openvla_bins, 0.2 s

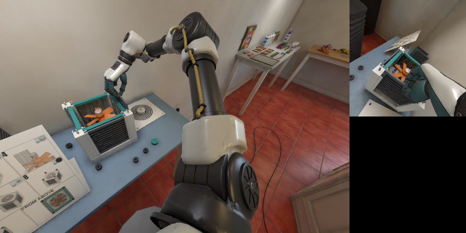R -251 -102 605, -12 75 65, -70 40 -59, 2, tips 17 41 122, 22 58 123, 4 57 121, -10 40 66, -22 39 60. Base. Head -64 42. Camera 610, 9 -71 -70

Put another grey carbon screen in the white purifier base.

126 138 138 128 128 128 1 128 128 128 128 128 128 128 128 128 128 128 128 128 128 128 128 128 128 128 128
